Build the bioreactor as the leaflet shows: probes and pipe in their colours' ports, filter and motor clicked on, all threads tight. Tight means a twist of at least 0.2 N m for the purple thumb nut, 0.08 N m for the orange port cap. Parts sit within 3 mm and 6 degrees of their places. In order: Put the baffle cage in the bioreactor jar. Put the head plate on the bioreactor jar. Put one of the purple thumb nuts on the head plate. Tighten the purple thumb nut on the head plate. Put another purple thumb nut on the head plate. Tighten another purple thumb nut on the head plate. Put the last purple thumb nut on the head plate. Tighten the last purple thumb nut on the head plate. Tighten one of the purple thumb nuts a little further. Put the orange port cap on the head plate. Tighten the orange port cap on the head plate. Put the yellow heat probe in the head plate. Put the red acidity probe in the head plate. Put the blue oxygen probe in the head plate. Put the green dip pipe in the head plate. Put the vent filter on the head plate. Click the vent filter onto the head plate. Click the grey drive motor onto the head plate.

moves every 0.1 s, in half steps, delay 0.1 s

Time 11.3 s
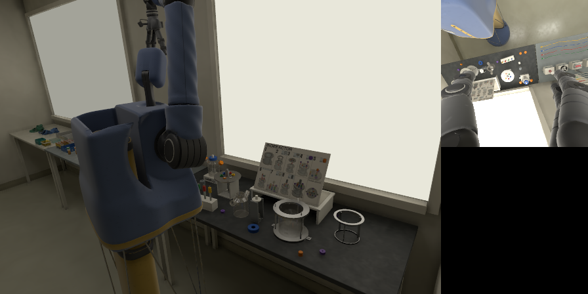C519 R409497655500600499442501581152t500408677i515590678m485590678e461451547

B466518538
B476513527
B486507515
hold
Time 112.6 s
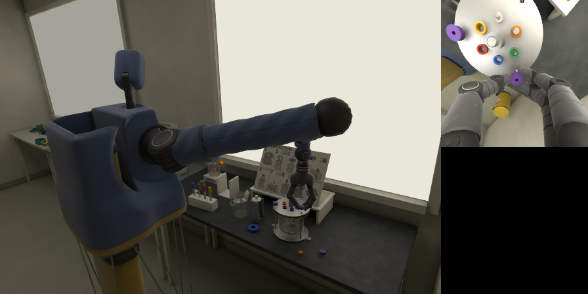C519 R587684558497600494599502486015t500482676i515519677m485519678e579551465

R498508500e503516494
R496508499e505526497
R496508499e505528497
R498506500e503522494
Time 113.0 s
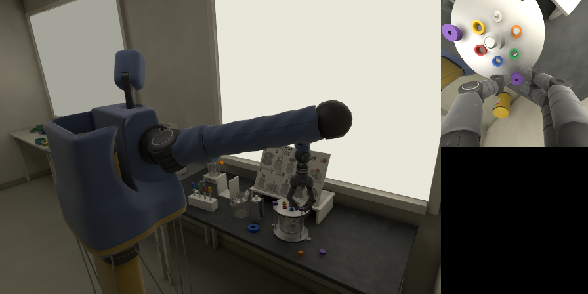C519 R587687558497600494599502486015t500482676i515519677m485519678e580555465

R496506501
R496504501
R496504501
R496502499
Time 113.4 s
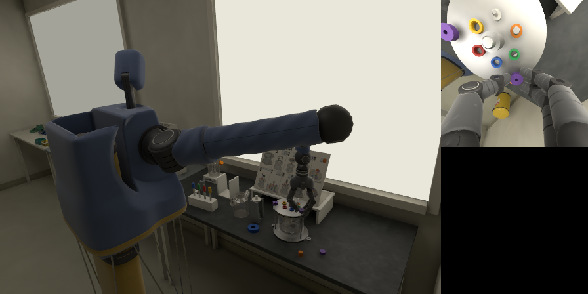C519 R587688558497600494599502486015t500482676i515519677m485519678e580557465

R496502499
R496500499
R496502499
R496496499
hold
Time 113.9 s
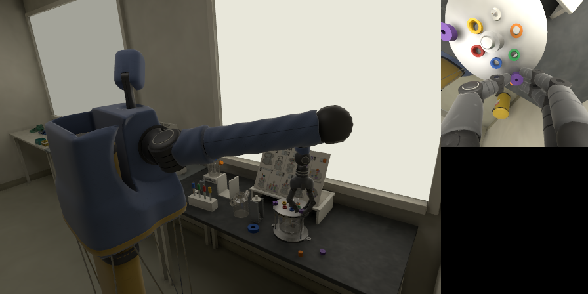C519 R587689558498600494599502486015t500482676i515519677m485519678e580557465

hold
hold
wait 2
R498498502500526498500
R498498502500556498500
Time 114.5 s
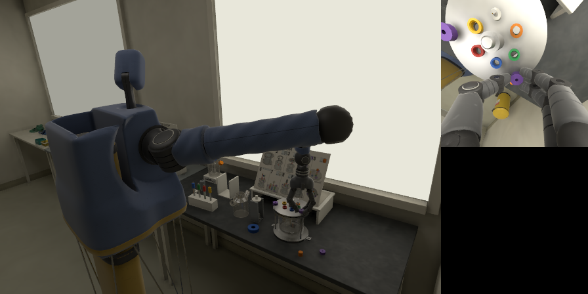C519 R587689558497600494599502486015t500482676i515519677m485519678e580557465

R500498502500580500500
R500498500500594500500e498518484
R500498500500600500500
R500498500500602500500e496518475
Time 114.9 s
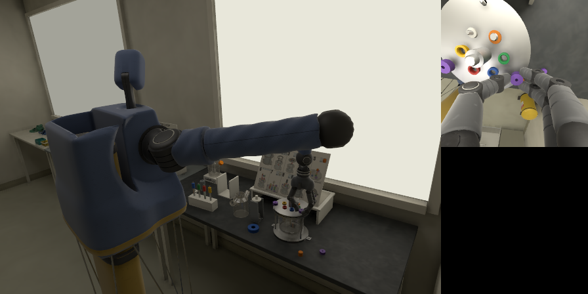C519 R587689558495600497578501437015t500482676i515519677m485519678e580560462

R500498498500600500500
R500498498500600498500
R501498496500598498500e494518473
R499498496500596500500
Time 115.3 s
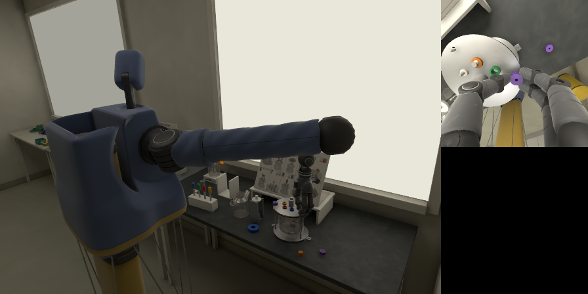C519 R588689558494600501513502401015t500481676i515519677m485519678e579564457

R499498496500598500500
R499498496500596500500e493514477
R497498495500598498500
R497498495500596498500
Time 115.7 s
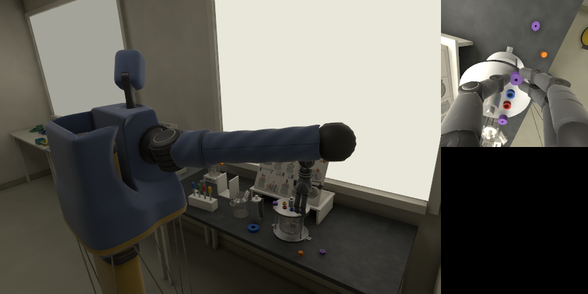C519 R588689558497600506437502422015t500481676i515518677m485519677e578568451

R497498493500596500500e496512487
R495498495500594500500
R495498495500592500500
R495498495500592500500e500506500
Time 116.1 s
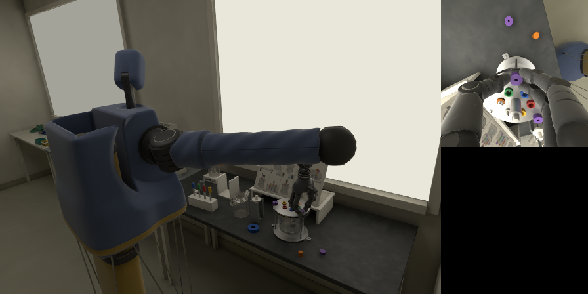C519 R588689557501600507404503473015t500481676i515518677m485519677e577569450

R493498495500592500500i500497499
R493498495500592500500
R493498495500592500500e502506510
R492498497498592500500e506500515
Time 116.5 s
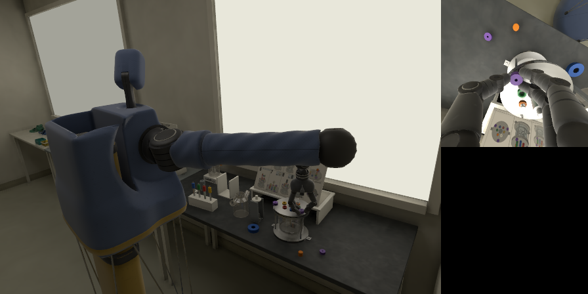C519 R588689557505600505413502548015t500481676i515518677m485519678e577570450

R490498499498594500500e507502519
R490498499500594500500e506504515
R492498499500592500500e506504515
R492498499500592500500e506504515
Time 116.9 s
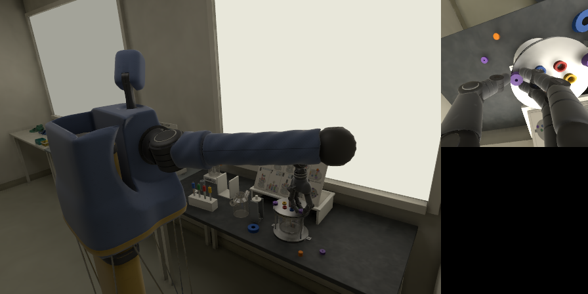C519 R588689556507600502457502590015t500481676i515518677m485519678e578570453

R492498501500592500500e507506521
R491498503498592500500e507504517
R491498503500594500500e506506517
R493498503500594500500e506508517
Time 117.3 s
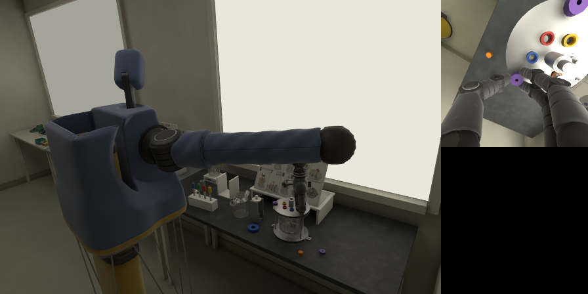C519 R587689556506600497524501597015t500482676i515519677m485520678e580570457

R493498503500594500500
R495498503500596500500
R495498503500596500500e502508510
R497498504500578500500t500507498i500494498m500491497
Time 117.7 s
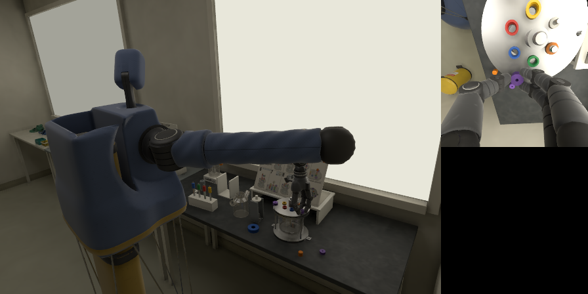C519 R587689557503600495582501558015t500482676i515519677m485520678e581572459

R498498502500542500500
hold
hold
R496498501t500506498i500496499m500493498e500496502
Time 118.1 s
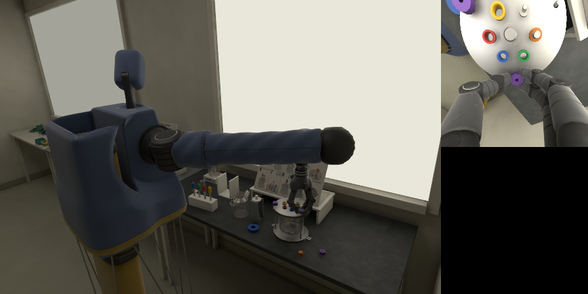C519 R587689557500600494597501525015t500482676i515519677m485519678e581572460

R496496501500496500500t500502499i500498499m500497499e500484502
R496494499502488500500t500499500i500501500m500501500e498482502
R498492498502474500500t500498500i500502500m500502500
R498490498504446503500t500497500i500503500m500503500e494492483
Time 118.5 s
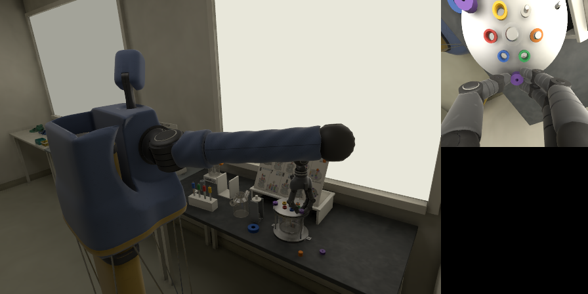C519 R586689557500600494596501528016t500481676i515520677m485520678e581569460

R498488498503420505500t500497500m500503500e494494483
R498488498504406503500e494498483
R500494498504406503500i500499500e496498489
R500496498504406503500t500498500i500499500m500499500
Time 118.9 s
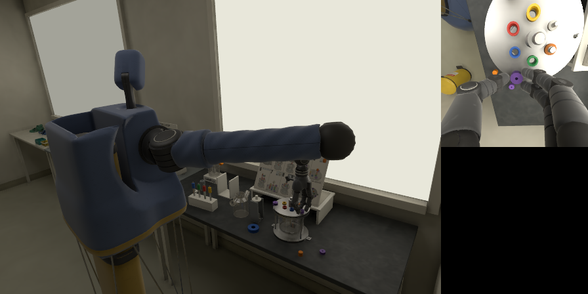C519 R587687557501600498561501579023t500478676i515523677m485524678e579567457

R500496498504404503500t500498500i500500501m500499500
R500496498504404501500t500498500i500501501m500499500e495498491
R500496500502404500500m500501500
R498496502500404500500t500499500i500501500m500501500
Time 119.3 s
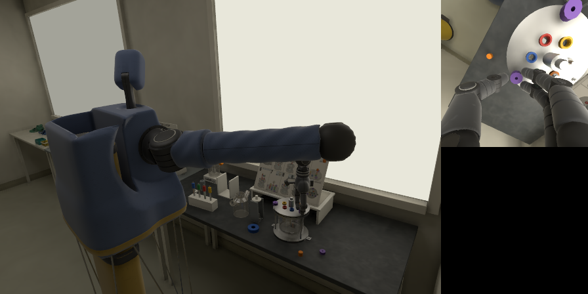C519 R588688556500600500504500600024t500476676i515523678m485523678e579567455

R498498502500406500500e500494502
R500498502500408500500
R500496502500410500500
R498496502500410500500
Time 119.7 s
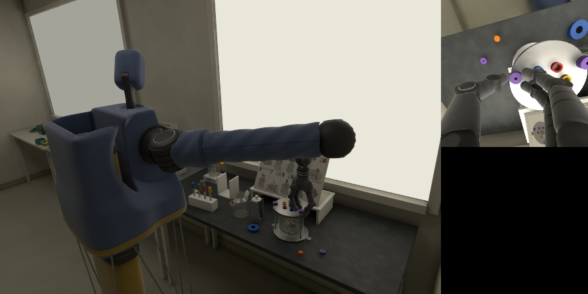C519 R588688557500600500438500578026t500475676i515523678m485524678e579565456

R498496502500408500500
R498496502500406500500
R497496504500404500500
R497496504500404500500e501492506
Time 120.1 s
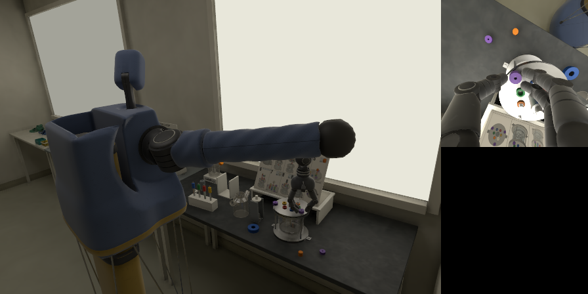C519 R588687557500600500402500521026t500475676i515523678m485524678e579565456

R496496501500404500500
R495496503500404500500
R494498501500406500500e500494502
R496498501500404500500
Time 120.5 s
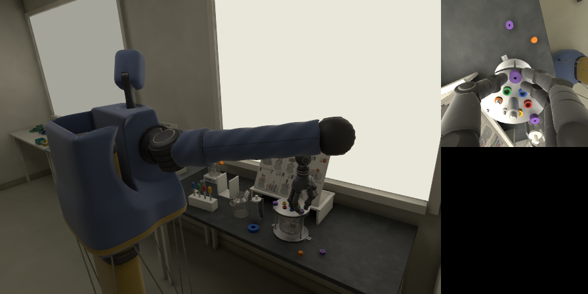C519 R588687558500600500417500444026t500475676i515523678m485524678e579563457

R495496503500406500500e500492500
R494496501500404500500
R494496501500404500500e500492502
R494498501500404500500
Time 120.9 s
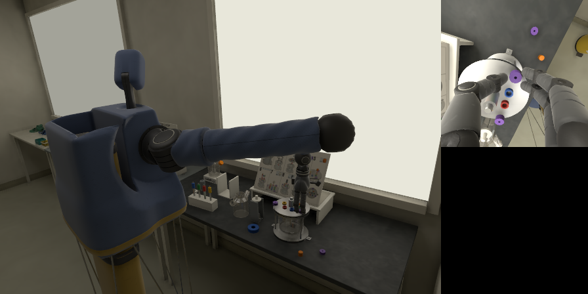C519 R588687558500600500465500406026t500475676i515523678m485524678e579561458

R494496501500404500500e499492504
R494498497500406500500
R496498497500404500500e498492500
R494502497500404500500
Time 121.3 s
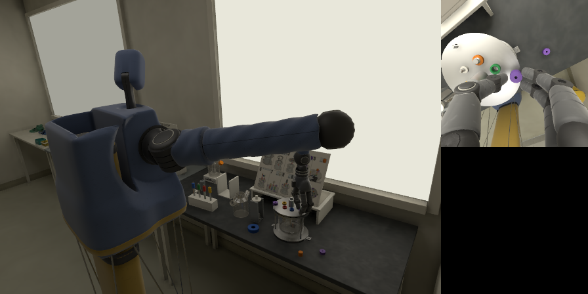C519 R587687558501600500535500406026t500475676i515523678m485524678e579559459

R496502499500404500500
R496502499500406500500e500494502
R496504497500406500500
R496502497500420500500
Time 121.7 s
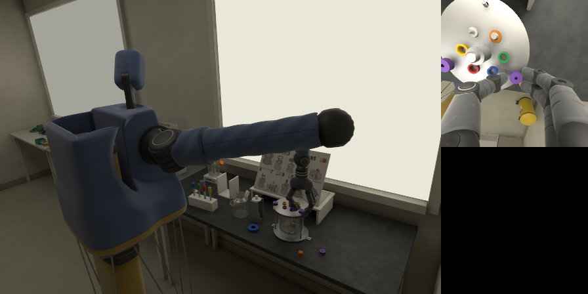C519 R587689557501600500588500452026t500475676i515523678m485524678e579557459

R496500499500456500500
hold
hold
Rt500502500i500498500m500498500
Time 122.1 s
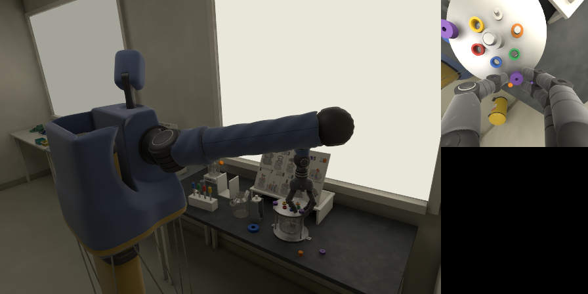C519 R587689557501600500599499488026t500475676i515523678m485524678e579557459

Rt500504500i500495500m500495500
Rt500504500
Rt500504500i500495500m500495500
Rt500504500i500501500m500495500
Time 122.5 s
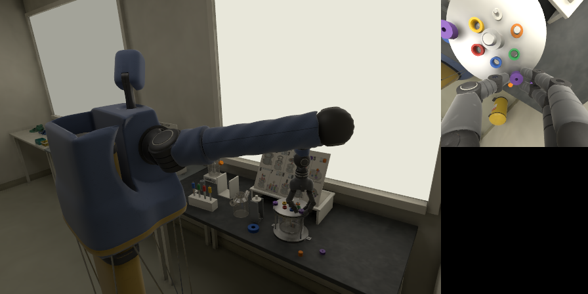C519 R587689557501600500599499488018t500480677i515520678m485519678e579557459

Rt500499500i500499500m500499500
Rt500503499i500496499m500498499
Rt500506498i500492498m500496498
R498498500500502500500t500504499i500495499m500497499
R496498499500532500500t500504498i500495498m500497498e500502498
R496496501500572500500t500505498m500496499
R498496502500594500500t500506498i500494498
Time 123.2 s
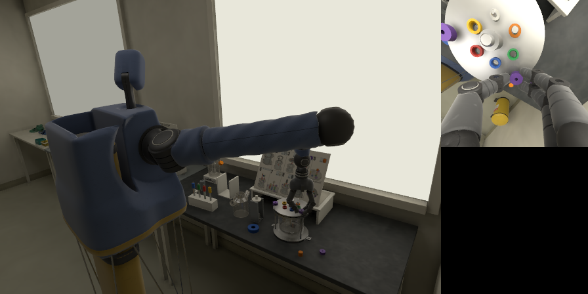C519 R587689557501600501598500479016t500480676i515520678m485518678e579557459

R498496502500598500500t500506498m500495499e501510494
R498496502500600500500t500508497i500493498m500495498
R498496500500598500500
R498496500500598500500e501514496
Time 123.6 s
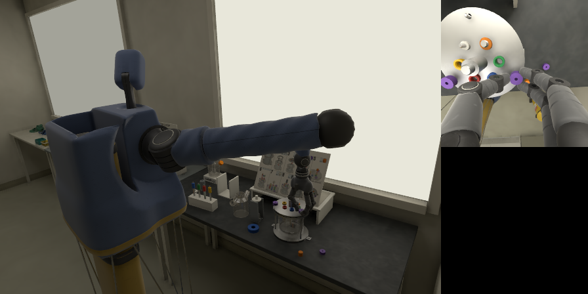C519 R587689558500600501560500420015t500481676i515519678m485517678e579559459

R498496500500598500500
R498496500500598498500
R498496498500600498500e500512498
R498496498500598500500
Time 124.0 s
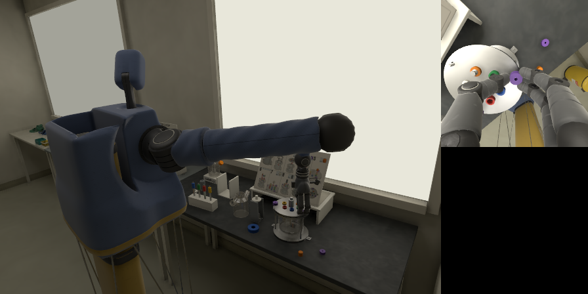C519 R587689558501600501490501401014t500481676i515518678m485516677e579562458

R498496498500596500500
R498496498500598500500e500514498
R499496496500600500500
R499496496500600500500e499510494
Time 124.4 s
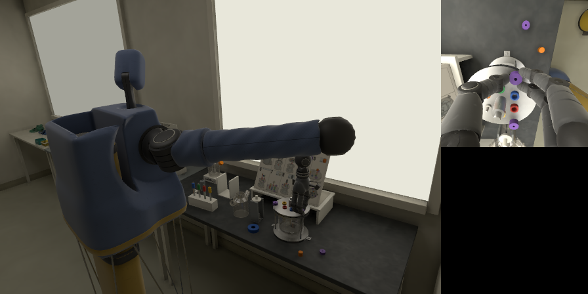C519 R588690558501600501426501432014t500480676i515518678m485516677e579564457

R497496495498596500500
R497496495498598500500
R497496495500600500500e499510494
R495496495500598500500
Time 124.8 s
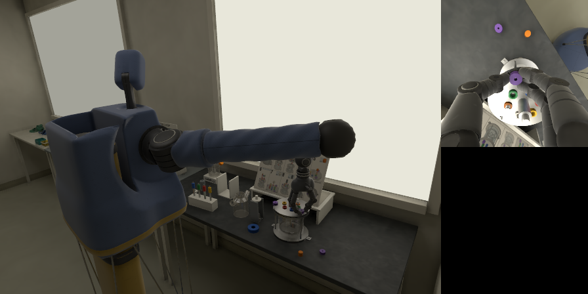C519 R588690557501600500400501500014t500480676i515518678m485516677e579566456

R495496495500598500500
R495496495500598500500e499510494
R495496495500598500500
R492496497500596500500
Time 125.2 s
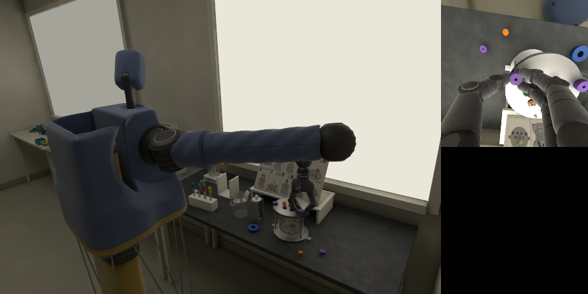C519 R588690557500600501425500566014t500481676i515518678m485517677e579568455

R492496497500594500500e499510494
R492496497500592500500e499506496
R492496499500594500500e500506500
R492496499500594500500e500510500
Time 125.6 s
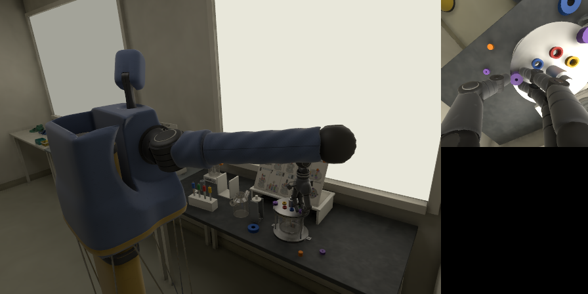C519 R588690556501600501487499599014t500482676i515518678m485518677e579569454

R494496499500594500500e500510500
R494496501500594500500
R494496501500594500500
R494498501500594500500e500508498
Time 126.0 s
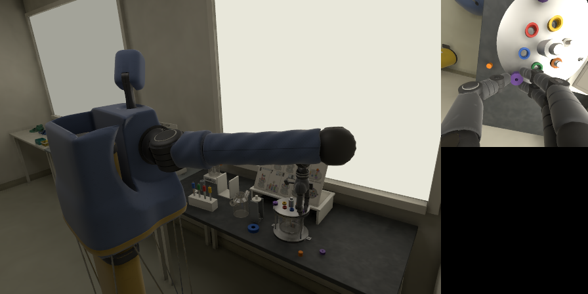C519 R587690556500600501554499584014t500482676i515519678m485518677e579571454

R494496501500594500500
R496496501500586500500
R496498499500552500500
hold
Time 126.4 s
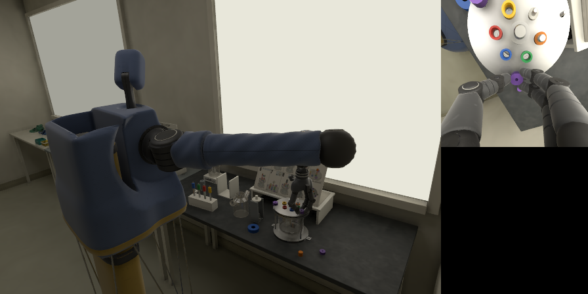C519 R587690557500600501595500532014t500482676i515519678m485518677e579573454

hold
R498496500500500500500
hold
hold
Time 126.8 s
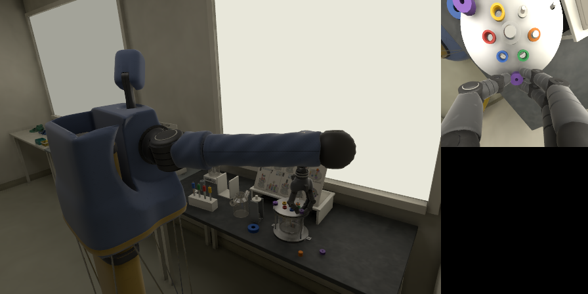C519 R587690557500600501597500523014t500482676i515519678m485518677e579573454

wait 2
R496496499t500504498i500496498m500497499
R496496497500496500500t500501500i500499500m500499500
R496492497500488500500t500499500i500501500m500501500
R496490497500474500500t500497500i500503500m500503500
R498488498500444498500t500496500i500503500m500504500
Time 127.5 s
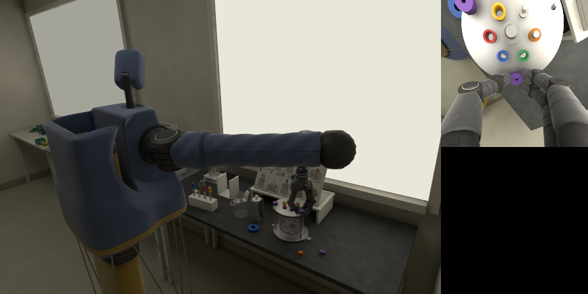C519 R587689557500600501596500526016t500481676i515520679m485519678e579573453

R498488498500418498500e498492500
R498490500498408500500i500501499e501490504
R498494502498404500500m500500499e501494504
R500496500500406500500m500499500
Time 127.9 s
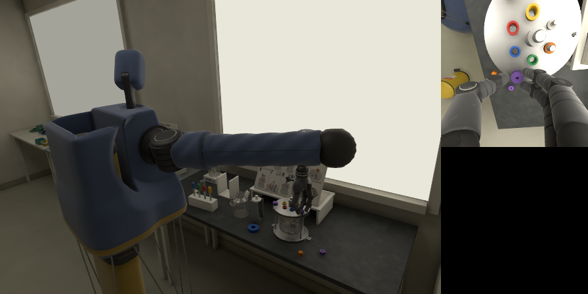C519 R587688556501600500563499578023t500477676i515523678m485523678e579571454

R500496500500404500500t500499500m500500501e499498496
R500494500500404500500m500501500
R498496502500404500500e500496500
R498498502500404500500m500501500
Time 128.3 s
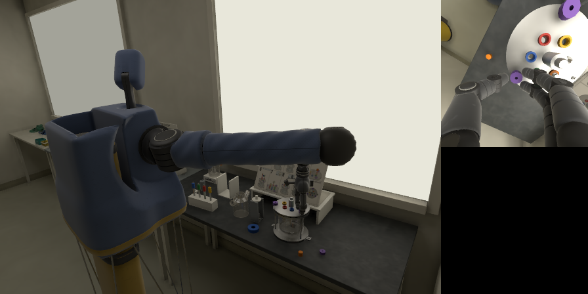C519 R587687556501600501505499600024t500477676i515523678m485523678e579570453

R500498502500406500500t500499500e500492502
R500498500498406500500
R498494502498404500500
R497496504500406500500e501496504
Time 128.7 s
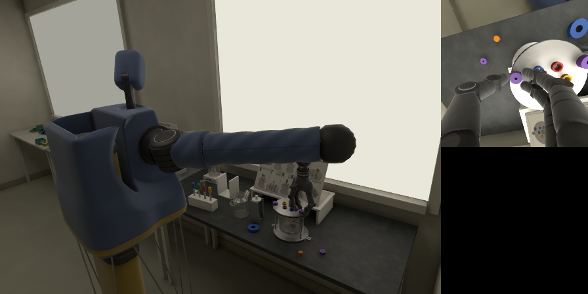C519 R588688556500600500438500579025t500476676i515523678m485524678e579568454

R498498502500406500500
R498496502500406500500e500492500
R497496504500404500500
R497496504500404500500
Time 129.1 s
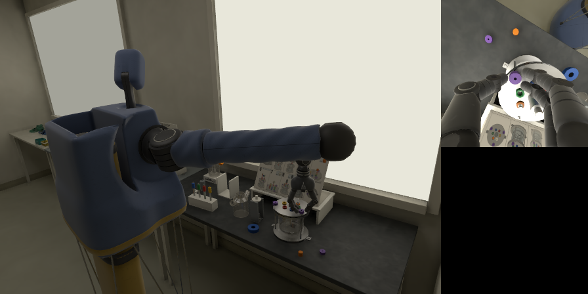C519 R588688557500600500402500520026t500476676i515524678m485524678e579567455

R496498501500406500500e500496500
R496498501500404500500
R495496503500406498500e500490502
R496496501500404500500
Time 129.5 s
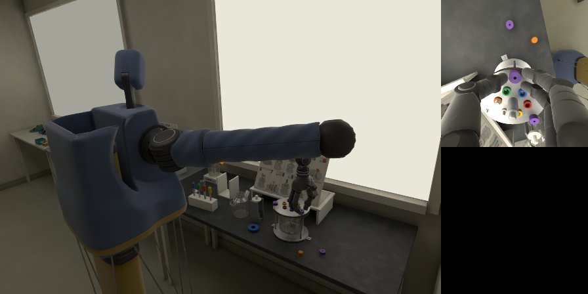C519 R588688558500600500413500451026t500476676i515524678m485524678e579565456

R496496501500406500500
R494498501500406500500e500494502
R494498501500404500500
R494496501500404500500
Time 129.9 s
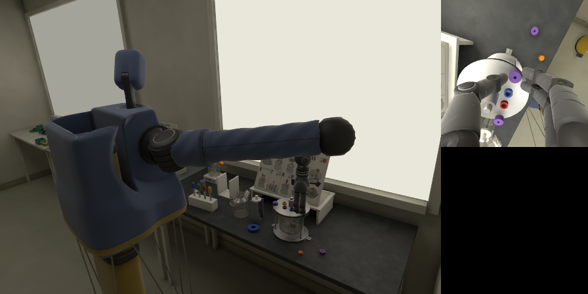C519 R587688558501600500475500403026t500476676i515524678m485524678e579563457

R494496501500404500500e500494502
R494496499500406500500
R494498499500406500500e498490498
R494502497500404500500
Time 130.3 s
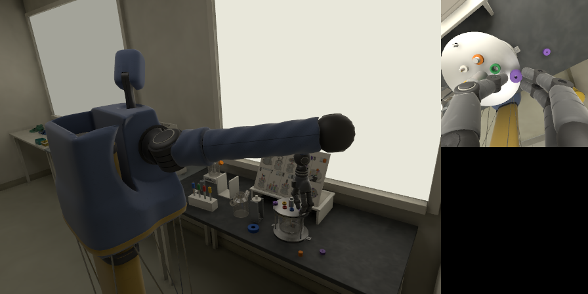C519 R587688558501600500544500410026t500476676i515524678m485524678e579561458

R496502497500406500500
R496504497500404500500e500496502
R496504497500406500500
R496502499500426500500
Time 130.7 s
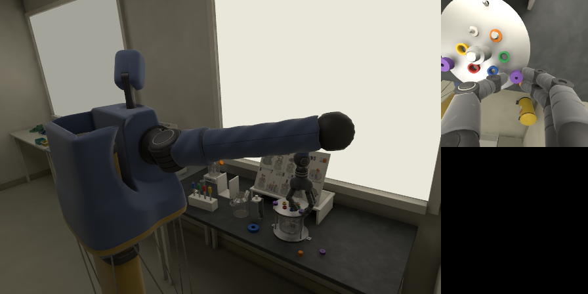C519 R586689557501600500592500461026t500476676i515524678m485524678e579559458

R498500500500464500500
hold
hold
hold
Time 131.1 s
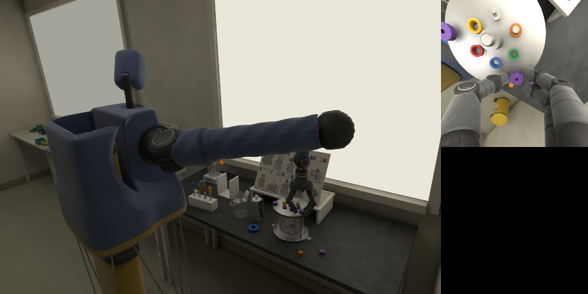C519 R587690557500600500599500485026t500476676i515524678m485524678e579559458

Rt500504500i500496500m500495500
hold
Rm500495500
Rt500504501i500501500m500495500
Rt500501501m500499500
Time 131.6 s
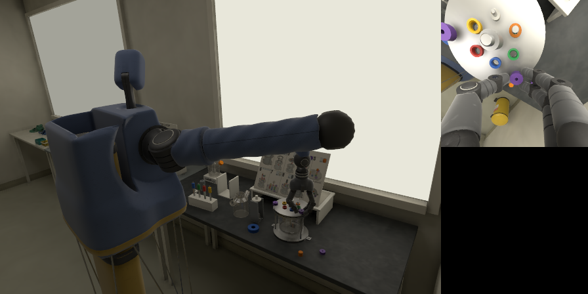C519 R587690557500600500599500485019t500479676i515522678m485519678e579559458

Rt500502499i500497499m500497499
Rt500505497i500493498m500495498
Rt500503498i500496499m500496498
R496496501500522500500t500503498i500496499
R496496501500560500500t500504498i500496499m500496498e500504498
R497496504500588500500t500505498m500495498
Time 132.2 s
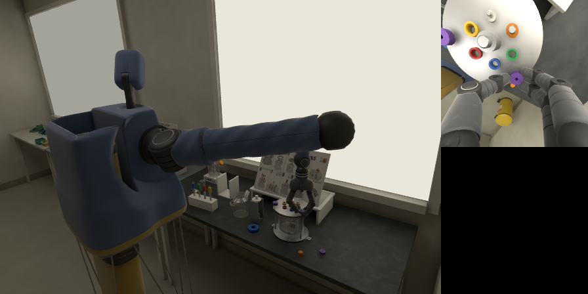C519 R587690557500600500596500473017t500480676i515521678m485519678e579560458

R497496504500596500500t500506498i500495499
R500496502500598498500t500507498i500494499m500495499e502514500
R500496502500598498500t500508497i500494498
R500496502500598500500i500494498m500495499e501510496
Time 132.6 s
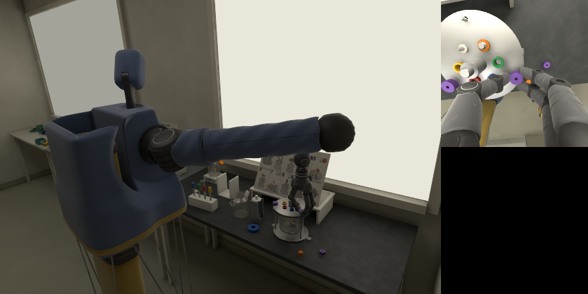C519 R587690558501600500555500417016t500480676i515520678m485517677e579561458

R500496500500600500500t500509497
R500496500500600500500
R500496500500598498500e500508498
R500496498500598498500
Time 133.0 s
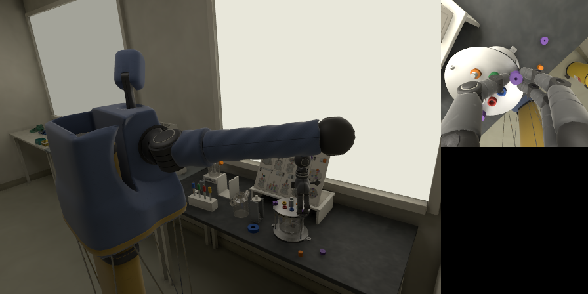C519 R587690558500600501484501401015t500480676i515520678m485516677e579564458

R500496498500598500500
R499498496500598500500e499512492
R499498496500598500500
R499496496500598500500
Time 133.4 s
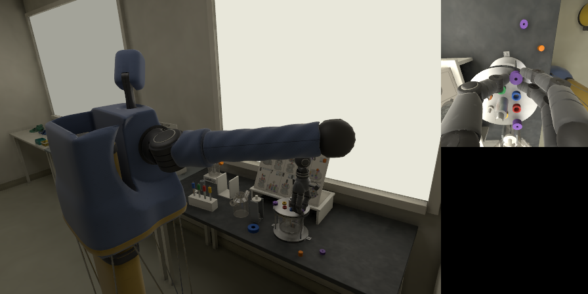C519 R588690558501600501422501437015t500480676i515520678m485516678e579566457

R497496493498596500500e501510496
R497498493498598500500
R497498495500600500500e499508494
R495496493500598500500
